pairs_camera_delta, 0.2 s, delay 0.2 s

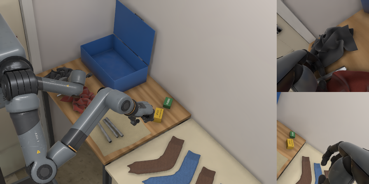R 14 117 1517, 1 68 73, 85 -39 35, 10, tips 17 28 107, 26 65 109, 6 43 75, -13 40 67. L -387 3 2011, -11 69 72, 78 51 -37, 1, tips 17 -34 107, 25 -58 109, 6 -44 69, -13 -40 60. Base. Camera 2242, 7 -71 -70

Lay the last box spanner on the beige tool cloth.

R: position x=+0 y=+0 z=+0 grip=+1 thumb thumb_x=+0 thumb_y=+0 thumb_z=+0 index index_x=+0 index_y=+0 index_z=+0 middle middle_x=+0 middle_y=+0 middle_z=+0 ring ring_x=+0 ring_y=+1 ring_z=+0 | L: position x=-1 y=-11 z=-7 rotation rx=+0.0 ry=-0.1 rz=+0.1 grip=-1 thumb thumb_x=+1 thumb_y=-3 thumb_z=+0 index index_x=+0 index_y=+4 index_z=-2 middle middle_x=+0 middle_y=+0 middle_z=-3 ring ring_x=+0 ring_y=-1 ring_z=-2 | base forward=+0 left=+0 turn_left=+0.0
